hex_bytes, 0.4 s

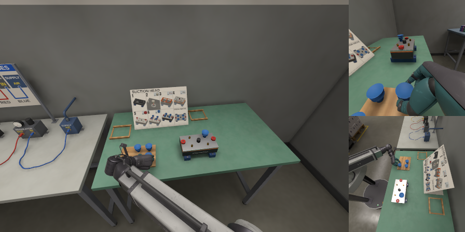R -151 700 480, 2 73 68, 100 1 -4, 18, tips 15 22 122, 15 73 123, 7 36 84, -8 31 76, -18 32 69. Base. Camera 1612, 0 63 77, 100 0 0

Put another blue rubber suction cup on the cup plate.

93A8156B3800800800F8B800800800800800800800800800800800800800800800800800800
